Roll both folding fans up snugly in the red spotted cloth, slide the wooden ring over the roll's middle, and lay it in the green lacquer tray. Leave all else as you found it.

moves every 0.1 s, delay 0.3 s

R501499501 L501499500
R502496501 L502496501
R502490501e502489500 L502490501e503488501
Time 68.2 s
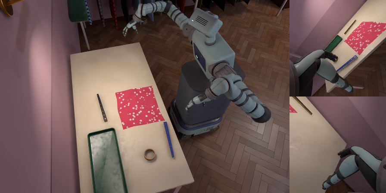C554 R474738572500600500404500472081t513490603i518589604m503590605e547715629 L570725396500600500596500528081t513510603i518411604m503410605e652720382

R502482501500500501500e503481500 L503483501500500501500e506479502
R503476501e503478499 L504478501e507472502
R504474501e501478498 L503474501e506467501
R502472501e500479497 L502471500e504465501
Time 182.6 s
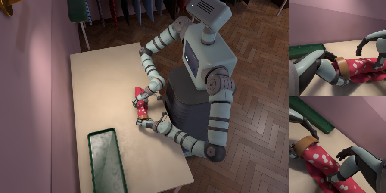C554 R495771427495599485401493486063t513502605i518577606m503577606e503729510 L499771403478566572597512519057t512495605i518425606m504426604e581715330

R501508501
hold
hold
hold
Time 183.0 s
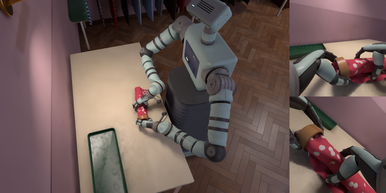C554 R495778427495599485401493486065t513500605i518578606m503578605e504730509 L499771403478566572597512519057t512495605i518425606m504426604e581715330

hold
hold
R500498502
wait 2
R501499501
hold
Rt500505500i500496500m500495500
Rt500511500i500491500m500489500
Rt500512500i500490500m500488500
Rt500511500i500490500m500488500
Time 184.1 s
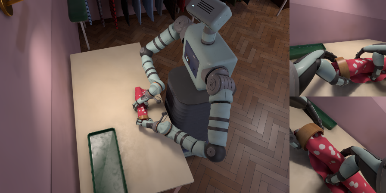C554 R495778427495599485401493486065t513500605i518578606m503578605e504729510 L499771403478566572597512519057t512495605i518425606m504426604e581715330

Rt500511500i500490500m500488500
Rt500510500i500488500m500487500
Rt500510500i500486500m500487500
Rt500510500m500494500
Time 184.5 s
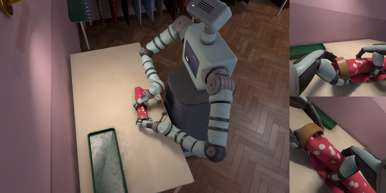C554 R495778427495599485401493486040t513513605i518567606m503564606e504729510 L499771403478566572597512519057t512495605i518425606m504426604e581715330

Ri500492499m500495499
Rt500504499
Rt500504499i500495499
Rt501511497i499491498m500495498 Lm499509499
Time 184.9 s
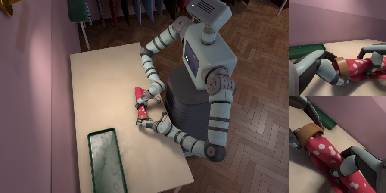C554 R495778427495599485401493486017t513523605i518553606m503553606e504729510 L499771403478566572597512519057t512495605i518425606m504426604e581715330

Rt501517495i499488496m501493497
Rt502520494i499487495m501493497
hold
Rm500493497
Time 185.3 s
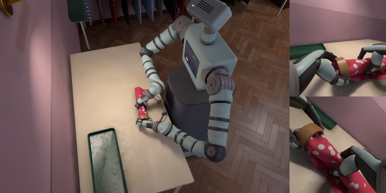C554 R495778427495599485401493486017t513523605i518551606m503552606e504729510 L499771403478566572597512519057t512495605i518425606m503426604e581715330

hold
hold
L501498502495500504500
L501497503491501507500e498501501
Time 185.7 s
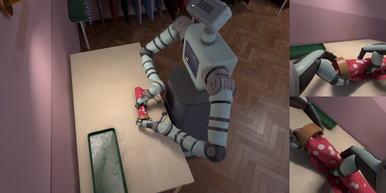C554 R495778427495599485401493486016t513523605i518551606m503552605e504729510 L499771403478566572597512519057t512495605i517425606m503426604e581715330

L501497504489501508500
L501498504489501508500
L501498505489501508500
L501498505488501508500
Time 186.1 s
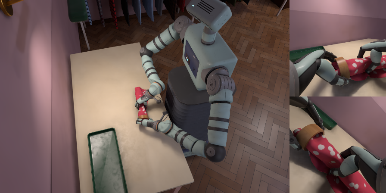C554 R495778427495599485401493486016t513523605i518551606m503552605e504729510 L499771403473572564596522516057t512495605i517425606m503426604e580716331

L502498504488501508500
L502498504489502508500
L501498505489502508500
L501498505489501508500
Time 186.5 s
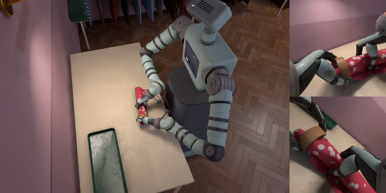C554 R495778427495599485401493486016t513523605i518551606m503552605e504729510 L499771404465578552593536509057t513495605i517425606m503426604e580718332

L501498504489501508500t501473496m501509499e497504503
L501498504490501507500e496503503
L501498503494501504500e498503502
L501498502498500502500
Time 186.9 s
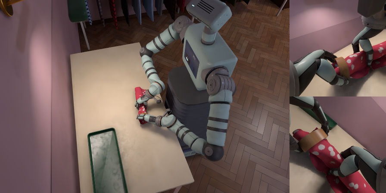C554 R495778427495599485401493486016t513523605i518551606m503552605e504729510 L499771405456581539588548500057t513495605i517425606m503426604e580720333

hold
hold
hold
R500495501498500495500 L501498501499501503500
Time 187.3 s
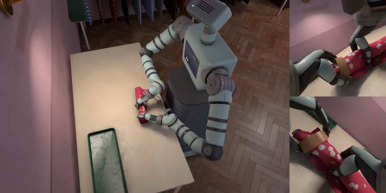C554 R495778427495599485401493486016t513523605i518551606m503551605e504730510 L499771406453581535586551497057t512495605i517425606m503426605e580721334

R500492502497500490500 L501498501499502505500
R500491502496499488500 L501498502499502506500
R500491501496499489500 L502498502499502506500
R500493502497500493500 L501498501499501504500
L501499501
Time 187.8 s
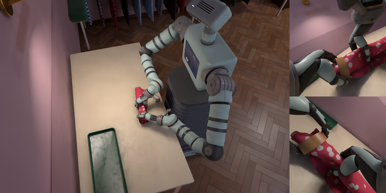C554 R495776427505598482401502486016t513523605i518551606m503551605e502728512 L499771406450579535583555495057t512495605i518425606m503426605e582723334

R501497501
hold
hold
hold
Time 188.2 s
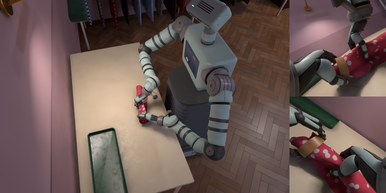C554 R495774427513597479402510485016t513523605i518551606m503551605e501727514 L499771406446577535580559494057t512495604i518425606m503426605e583724335

R501498501500500499500 L501499502501500501500
R500497501499500496500 L501500503504500503500
R500496501499499494500 L501500504507501504500e507508506
R500495502499499493500 L501500504507501504500
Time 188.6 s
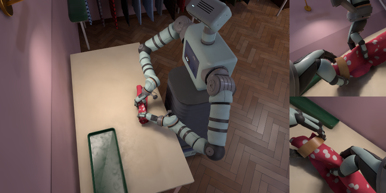C554 R495774427514597479402511485016t513523605i518551606m503551605e501727514 L499771406446577535580559494057t512495604i518425606m503426605e584724335

R501495501499499494500 L501499506507500503500
R501497501499500497500 L501499506507500503500
L500499505506500503500
L500500505506500503500
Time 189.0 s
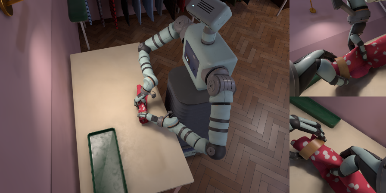C554 R495773427522595478403519484016t513523605i518551606m503551605e500725515 L499771408443570543577564499057t512495604i518425606m503426605e587728338

L501499505506500502500
L501499504503500501500
hold
hold
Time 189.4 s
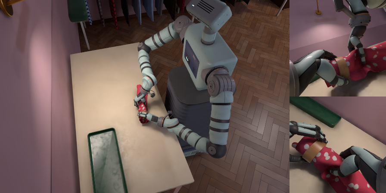C554 R495773427524594477403521484016t513523605i518551606m503551605e500725516 L499771410440563549574567506057t512495604i518425606m503426605e589731341

hold
R500498501501499494500 L501497503500500501500
R500498501502498487500e492490498 L500496505
R499498501502498485500 L500496506499500502500
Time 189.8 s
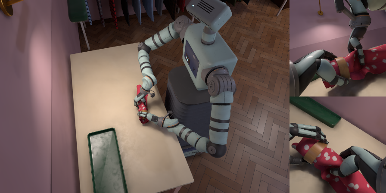C554 R495773427524594477403520484016t513523605i518551606m503551605e500725516 L499771410440562550574567507057t512495604i518425606m503426605e589732341

R499498500503499485500 L500497507499501503500
R499498500503498485500 L500498508
R500498501502498485500 L500498508499500502500
R500499501502499486500 L500498508499500503500
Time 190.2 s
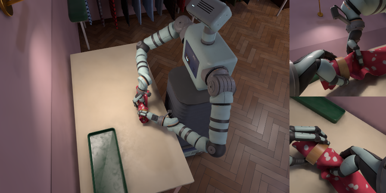C554 R496773427543588482410541483016t513523605i518551605m503551605e497721514 L499770413438560550572569506057t512495604i518425606m503426605e589733342

R500499501502499486500 L500498508499500503500
R500499501503498485500 L499498508499500502500
R500499500503498486500 L499498507499500502500
R500498500501499492500
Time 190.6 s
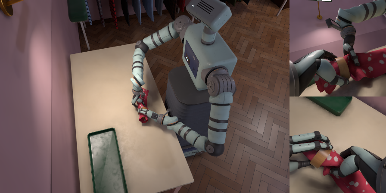C554 R496773427562577486422560483016t513523605i518550605m503551605e496720512 L498770416436559550570572505057t512495604i518425606m503426605e588735344

hold
hold
hold
L501499501
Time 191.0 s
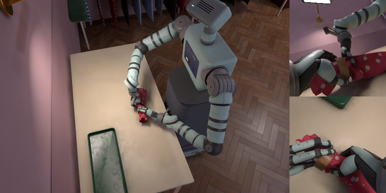C554 R496772427572568489431570483015t513523605i518550605m503551605e496719510 L498770417435558549568573504057t512495604i518425606m503426605e588736345

hold
R500498501497503500500t501511498i500496499m500500499
R500497500493506501500t500491502i500515503m500516502
R500497501491507501500t500474500i500530501m500528501
R501497501491508500500t500470499i500532498m500530499
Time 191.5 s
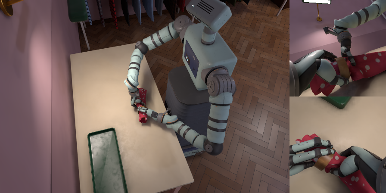C554 R496772427572568488431570483015t513523605i518551605m503551605e496719511 L498770417435558549568573504057t512495604i518425606m503426605e588736345

R501497500491508500500i499523496m500520498
R501497500491508501500i500510498
R501497500491508501500i500502500
R501497501492508501500
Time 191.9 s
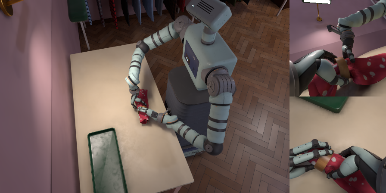C554 R496771426569566471428567482066t513501606i518580607m503579606e499723517 L498770417435558549568573504057t512495604i518425606m503426605e588736345

R501497500491508501500
R501497500491508500500
R501497500491507500500
R501497500491507501500
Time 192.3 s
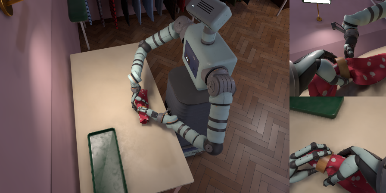C554 R496770425564562455425564482078t513494604i518585606m503584605e503728524 L498770417435558549568573504057t512495604i518425606m503426605e588736345

R501498497494505502500
R502498493
R503498492499501502500
R502497492
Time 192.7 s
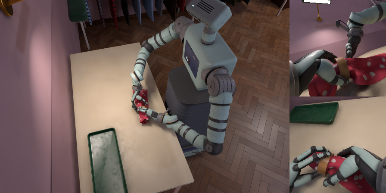C554 R495770425558556441423561482078t513494604i518585606m503584605e508732527 L498770417435558549568573504057t512495604i518425606m503426605e587736345

R502497491500500502500
R502498492500500503500
R502498495
hold
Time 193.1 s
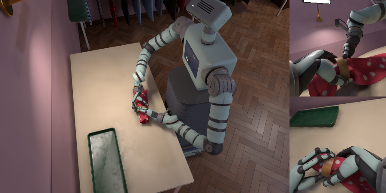C554 R496769421556557439421559483078t513494604i518585606m503584605e508733524 L498770417435558549568573504057t512495604i518425606m503426605e587736345

hold
hold
Rt500505500i500497500m500495500
Rt500511500i500491500m500490500
